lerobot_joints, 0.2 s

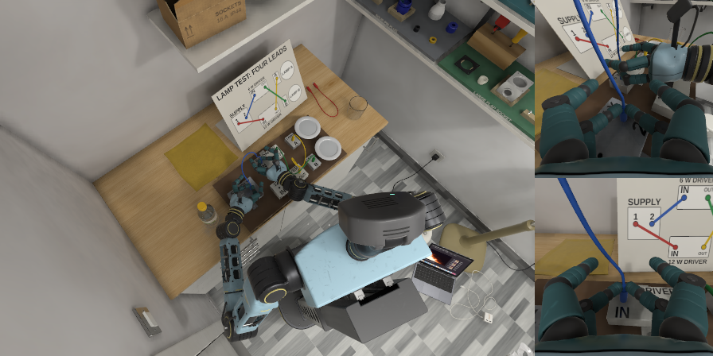R joints 12 5 -52 91 -48 -37 153, 536 73 96, 92 33 -22, 34 -94 1, 66, tips 19 -41 131, 19 41 131, -19 9 127, -19 -9 126. L joints -26 28 0 123 77 -35 35, 437 154 112, 70 -65 -30, -68 -73 0, 66, tips 19 41 131, 19 -41 131, -19 -9 127, -19 8 126. Torso joints 825. Base. Camera 35 256 1260, 33 -14 -94, -39 -92 0
{"right_j1.pos": 12.2, "right_j2.pos": 5.0, "right_j3.pos": -52.5, "right_j4.pos": 91.0, "right_j5.pos": -48.5, "right_j6.pos": -37.1, "right_j7.pos": 153.4, "right_grip.pos": 59, "right_thumb_x.pos": 18.6, "right_thumb_y.pos": -41.1, "right_thumb_z.pos": 131.1, "right_index_x.pos": 18.6, "right_index_y.pos": 41.2, "right_index_z.pos": 131.2, "right_middle_x.pos": -18.6, "right_middle_y.pos": 8.9, "right_middle_z.pos": 127.0, "right_ring_x.pos": -18.6, "right_ring_y.pos": -8.8, "right_ring_z.pos": 126.3, "left_j1.pos": -26.4, "left_j2.pos": 28.1, "left_j3.pos": 0.0, "left_j4.pos": 123.3, "left_j5.pos": 76.9, "left_j6.pos": -34.9, "left_j7.pos": 34.7, "left_grip.pos": 59, "left_thumb_x.pos": 18.6, "left_thumb_y.pos": 40.9, "left_thumb_z.pos": 130.7, "left_index_x.pos": 18.6, "left_index_y.pos": -41.1, "left_index_z.pos": 131.1, "left_middle_x.pos": -18.6, "left_middle_y.pos": -9.1, "left_middle_z.pos": 126.9, "left_ring_x.pos": -18.6, "left_ring_y.pos": 8.3, "left_ring_z.pos": 126.3, "t1.pos": 825.4, "forward.pos": 0.0, "left.pos": 0.0, "turn_left.pos": 0.0}

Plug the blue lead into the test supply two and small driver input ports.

{"right_j1.pos": 10.8, "right_j2.pos": 3.4, "right_j3.pos": -50.3, "right_j4.pos": 89.1, "right_j5.pos": -49.9, "right_j6.pos": -34.8, "right_j7.pos": 152.6, "right_grip.pos": 59, "right_thumb_x.pos": 18.7, "right_thumb_y.pos": -41.5, "right_thumb_z.pos": 130.3, "right_index_x.pos": 18.6, "right_index_y.pos": 41.1, "right_index_z.pos": 131.2, "right_middle_x.pos": -18.6, "right_middle_y.pos": -4.7, "right_middle_z.pos": 119.3, "right_ring_x.pos": -18.6, "right_ring_y.pos": 4.6, "right_ring_z.pos": 119.1, "left_j1.pos": -25.6, "left_j2.pos": 27.8, "left_j3.pos": -0.7, "left_j4.pos": 121.4, "left_j5.pos": 77.9, "left_j6.pos": -34.8, "left_j7.pos": 33.0, "left_grip.pos": 59, "left_thumb_x.pos": 18.6, "left_thumb_y.pos": 41.1, "left_thumb_z.pos": 130.7, "left_index_x.pos": 18.6, "left_index_y.pos": -40.6, "left_index_z.pos": 131.1, "left_middle_x.pos": -18.6, "left_middle_y.pos": 4.5, "left_middle_z.pos": 119.8, "left_ring_x.pos": -18.6, "left_ring_y.pos": -4.6, "left_ring_z.pos": 119.6, "t1.pos": 825.0, "forward.pos": -0.1, "left.pos": 0.2, "turn_left.pos": 0.0}
